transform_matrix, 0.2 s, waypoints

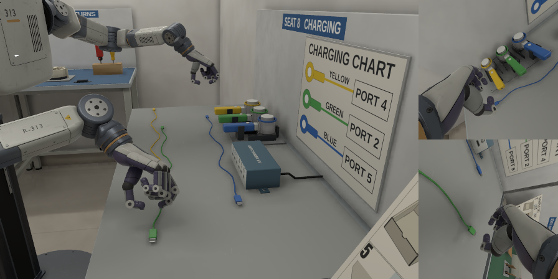R 535 -311 59, 13 -51 -85, 98 22 2, 13, tips 17 27 106, 18 67 108, 6 44 74, -10 40 66, -22 39 60. L 553 414 148, 5 -7 -100, -99 -15 -4, 19, tips 17 -22 106, 17 -70 107, 6 -44 74, -10 -40 66, -21 -39 60. Base. Camera 711 -848 435, -10 92 -38, 99 11 -1
right matrix: -0.174 0.976 0.128 0.535 0.833 0.216 -0.509 -0.311 -0.525 0.018 -0.851 0.059; gripper: 0.013; thumb: 0.017 0.027 0.106; index: 0.018 0.067 0.108; middle: 0.006 0.044 0.074; ring: -0.010 0.040 0.066; little: -0.022 0.039 0.060
left matrix: 0.148 -0.987 0.054 0.553 -0.986 -0.152 -0.075 0.414 0.082 -0.042 -0.996 0.148; gripper: 0.019; thumb: 0.017 -0.022 0.106; index: 0.017 -0.070 0.107; middle: 0.006 -0.044 0.074; ring: -0.010 -0.040 0.066; little: -0.021 -0.039 0.060
base: 0.000 0.000 0.000

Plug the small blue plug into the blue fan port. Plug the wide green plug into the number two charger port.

right matrix: -0.174 0.976 0.129 0.535 0.833 0.216 -0.510 -0.311 -0.525 0.019 -0.851 0.053; middle: 0.006 0.044 0.075; ring: -0.010 0.040 0.067; little: -0.020 0.039 0.060
left matrix: 0.190 -0.979 0.071 0.549 -0.977 -0.196 -0.087 0.446 0.100 -0.053 -0.994 0.099; gripper: 0.012; thumb: 0.018 -0.028 0.107; index: 0.018 -0.067 0.108
